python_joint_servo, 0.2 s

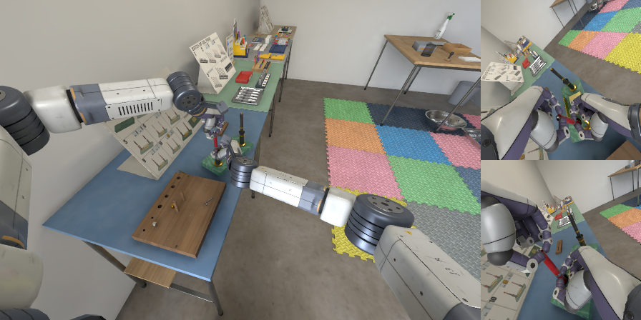R joints 64 1 -87 71 -1 -42 149, 654 222 872, 29 85 -44, 94 -33 0, 1, tips 17 34 107, 19 56 108, 7 45 63, -10 43 56, -22 42 51. L joints 100 46 -104 91 75 -54 37, 653 216 939, -2 3 -100, -97 25 2, 1, tips 20 -34 107, 19 -57 108, 7 -43 64, -9 -41 57, -21 -41 52. Torso joints 632. Head 12 44. Camera 130 17 1348, 71 15 -69, 20 -98 0
right.servo_j([1.119, 0.015, -1.518, 1.245, -0.013, -0.728, 2.594])
right.gripper.move(0.001)
right.move_thumb(0.017, 0.034, 0.107)
right.move_index(0.019, 0.056, 0.108)
right.move_middle(0.007, 0.045, 0.063)
right.move_ring(-0.010, 0.043, 0.056)
right.move_little(-0.022, 0.042, 0.051)
left.servo_j([1.746, 0.808, -1.813, 1.596, 1.307, -0.939, 0.647])
left.gripper.move(0.001)
left.move_thumb(0.020, -0.034, 0.107)
left.move_index(0.019, -0.057, 0.108)
left.move_middle(0.007, -0.043, 0.064)
left.move_ring(-0.009, -0.041, 0.057)
left.move_little(-0.021, -0.041, 0.052)
torso.move(0.632)
head.move(0.206, 0.763)

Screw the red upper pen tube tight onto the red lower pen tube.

right.servo_j([1.118, 0.017, -1.517, 1.247, -0.013, -0.728, 2.595])
right.gripper.move(0.000)
right.move_thumb(0.019, 0.050, 0.098)
right.move_index(0.022, 0.040, 0.096)
right.move_middle(0.007, 0.044, 0.063)
right.move_little(-0.021, 0.042, 0.051)
left.servo_j([1.682, 0.824, -1.731, 1.485, 1.606, -0.880, 0.060])
left.gripper.move(0.000)
left.move_thumb(0.020, -0.051, 0.097)
left.move_index(0.022, -0.042, 0.099)
left.move_middle(0.007, -0.044, 0.062)
left.move_ring(-0.010, -0.042, 0.057)
